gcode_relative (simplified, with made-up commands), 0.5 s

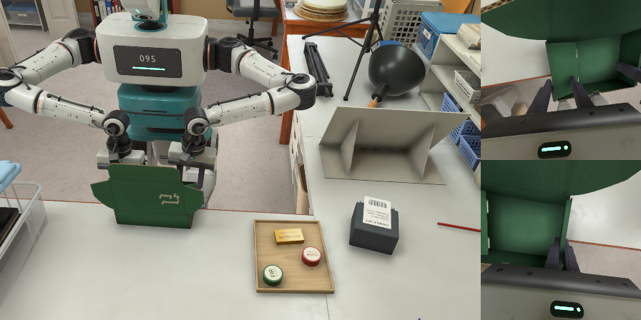R 393 -46 19, 14 0 -99, 0 -100 0, 9. L 389 149 61, 1 -12 -99, 1 -99 12, 46. Base. Camera 1235 323 871, -78 -2 -62, -5 100 4

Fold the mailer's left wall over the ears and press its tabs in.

T1 G91 G1 X0.0 Y0.0 Z0.0 A0.0 B0.0 C0.0 S0.0
T2 G91 G1 X0.4 Y-1.0 Z-36.2 A5.8 B-0.2 C0.1 S26.4
